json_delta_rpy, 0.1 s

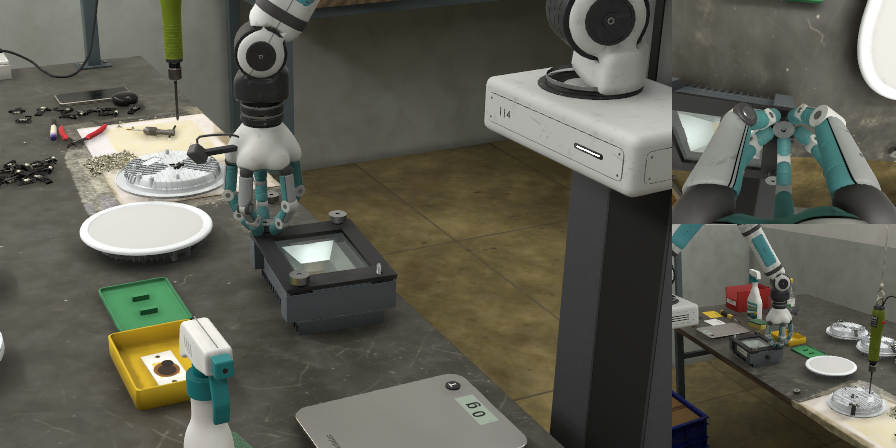R 487 -176 89, 0 0 -100, -81 -59 0, 25, tips 0 -21 147, 19 -5 147, 12 17 146, -12 17 146, -20 -7 146. Camera 1080 1187 716, -42 -82 -39, -89 46 0

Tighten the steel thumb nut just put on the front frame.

{"arm": {"rotation": {"roll": 0.0, "pitch": 0.0, "yaw": 11.3}, "grip": 0.22, "thumb": {"thumb_x": 0.0, "thumb_y": -1.5, "thumb_z": -0.5}, "index": {"index_x": 1.5, "index_y": -0.7, "index_z": -0.4}}}
